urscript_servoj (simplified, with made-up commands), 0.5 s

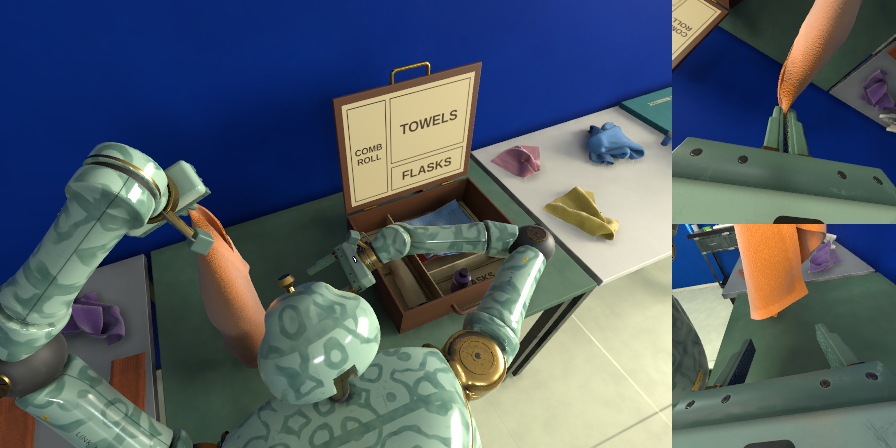R joints 114 64 -97 130 -52 33 -65, 443 -66 152, 3 93 -38, 100 0 9, 80. L joints 158 28 -66 86 163 -146 -41, 454 127 497, 61 -15 -78, -12 95 -27, 4. Torso joints 157. Base. Camera -30 48 924, 62 -22 -75, -38 -92 -5
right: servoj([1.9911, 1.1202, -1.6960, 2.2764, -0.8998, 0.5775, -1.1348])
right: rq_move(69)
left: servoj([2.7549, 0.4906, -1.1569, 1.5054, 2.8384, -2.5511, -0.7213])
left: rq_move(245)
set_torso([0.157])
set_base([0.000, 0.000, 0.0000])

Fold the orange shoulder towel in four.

right: servoj([1.9917, 1.1208, -1.6969, 2.2768, -0.9012, 0.5762, -1.1333])
left: servoj([2.7536, 0.4910, -1.1548, 1.5050, 2.8392, -2.5520, -0.7244])
left: rq_move(247)
